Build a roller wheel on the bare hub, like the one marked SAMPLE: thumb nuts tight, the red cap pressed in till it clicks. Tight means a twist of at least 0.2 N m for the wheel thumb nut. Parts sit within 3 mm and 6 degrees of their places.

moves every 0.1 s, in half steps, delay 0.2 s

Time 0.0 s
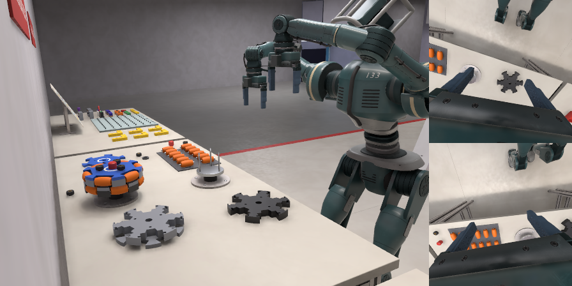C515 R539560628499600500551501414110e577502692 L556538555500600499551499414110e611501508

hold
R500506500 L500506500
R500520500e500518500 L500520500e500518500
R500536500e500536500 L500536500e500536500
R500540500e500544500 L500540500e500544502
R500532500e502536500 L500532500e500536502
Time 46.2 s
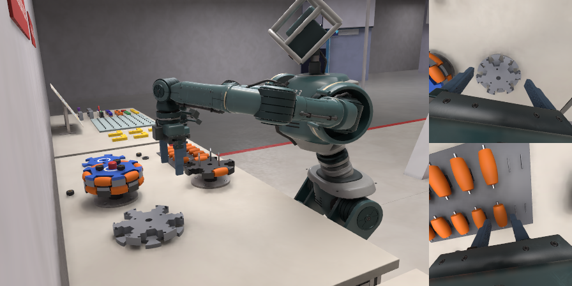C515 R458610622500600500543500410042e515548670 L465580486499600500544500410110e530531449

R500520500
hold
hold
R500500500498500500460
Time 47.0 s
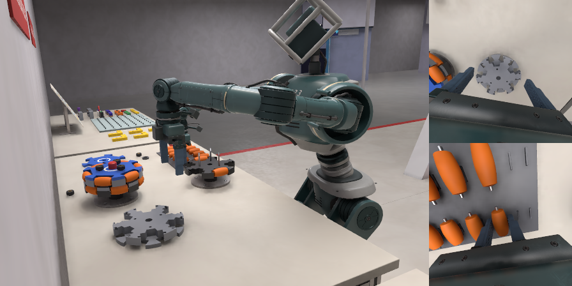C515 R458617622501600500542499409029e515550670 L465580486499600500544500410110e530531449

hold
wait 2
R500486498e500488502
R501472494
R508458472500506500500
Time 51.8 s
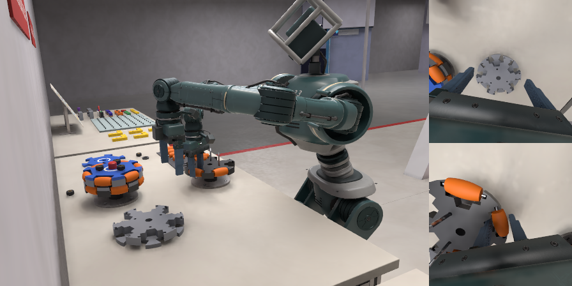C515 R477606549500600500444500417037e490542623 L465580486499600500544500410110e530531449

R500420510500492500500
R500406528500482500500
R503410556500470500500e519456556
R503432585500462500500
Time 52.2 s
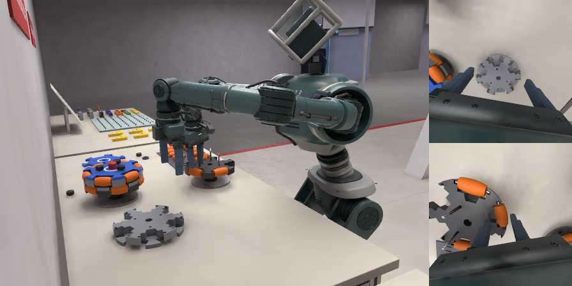C515 R477596550500600500446500416042e491538624 L465580486499600500544500410110e530531449

R504464605500458500500
R506496614500458498500
R504516617500456498500
R504530617500454500500
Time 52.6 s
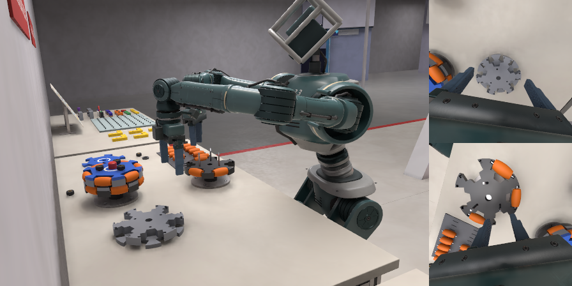C515 R478581567499600500469499405042e496532640 L465580486499600500544500410110e530531449

R506538614502456500500e561526590
R505544611502456500500e565524581
R504550607500456500500
R504556607500458500500
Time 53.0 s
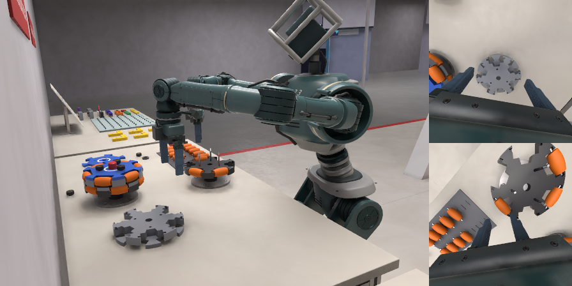C515 R479586592500600499501499400042e508538661 L465580486499600500544500410110e530531449

R504556607500460500500
R504558603502466500500
R503558599502476500500
R502550581500486500500
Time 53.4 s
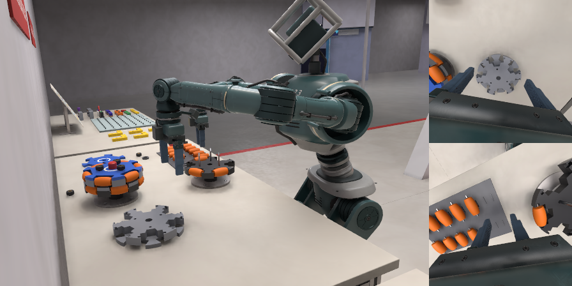C515 R480598614500600499531499405042e524544676 L465580486499600500544500410110e530531449

R502536554500494502500
R501520530
hold
R500500502
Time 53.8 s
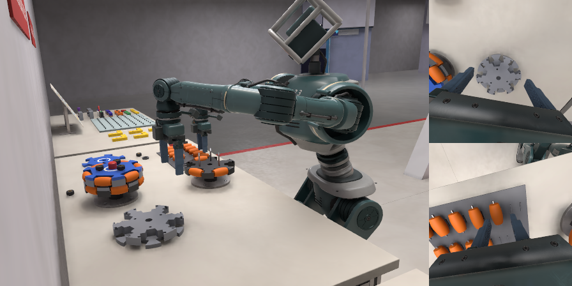C515 R481608631500600499543499410042e536548683 L465580486499600500544500410110e530531449

hold
hold
hold
R498518498
R498536498500502500500
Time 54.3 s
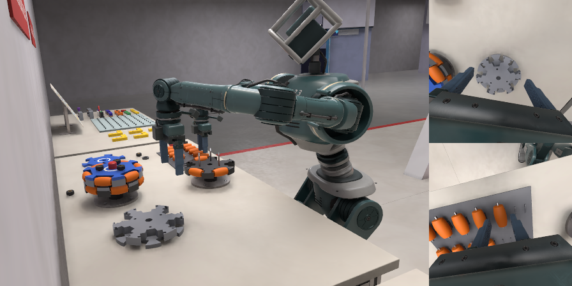C515 R481609633500600500543500409042e537548683 L465580486499600500544500410110e530531449

R500542500
R500534500
R500520500
hold
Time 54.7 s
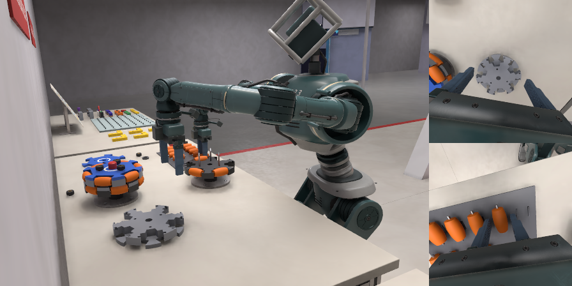C515 R481616633500600500542500409042e536549683 L465580486499600500544500410110e530531449

hold
R500500500500500500460
R500500500500500500460
R500500500500500500460
hold
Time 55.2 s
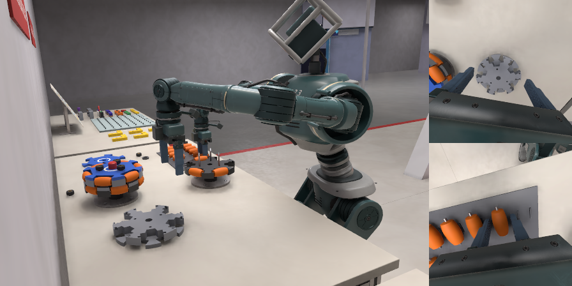C515 R480617633500600500542500409041e535549682 L465580486499600500544500410110e530531449

hold
hold
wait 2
R502488498
R503472493
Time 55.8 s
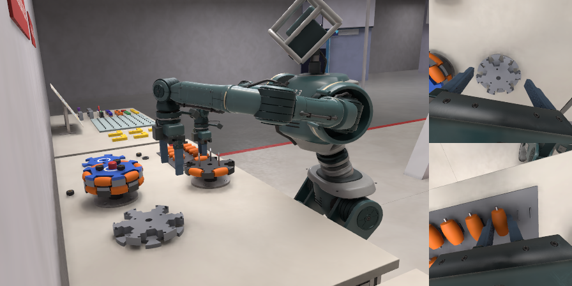C515 R480617633500600500542500409028e535549682 L465580486499600500544500410110e530531449

R510456476500494500500
R521448454500486498500
R530440433500474498500e474482488 Le500498500
R534436422500464500500
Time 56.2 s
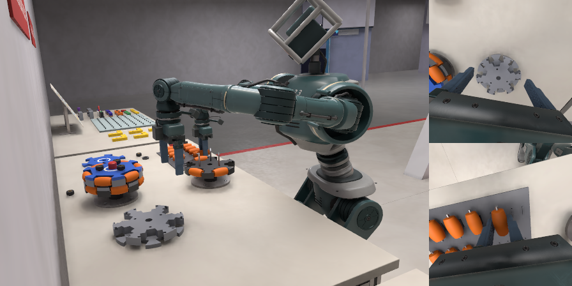C515 R482611629500600500544500410028e535549682 L465580486499600500544500410110e530531449

R536436418500460500500
R539440415500458500500
R539444413500454500500
R539448413500454498500e438470453
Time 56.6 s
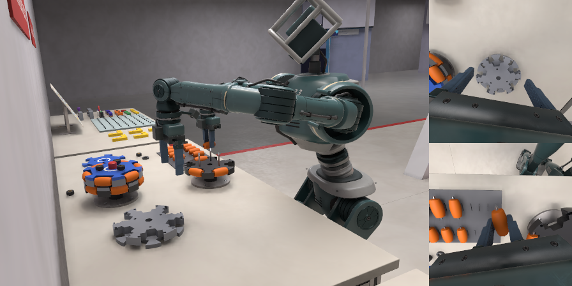C515 R489597613500600500566500425028e528545679 L465580486499600500544500410110e530531449

R541452411500454498500e434466441
R542458406500454500500e433466432
R544468404500456500500e433468423
R544480404498456498500
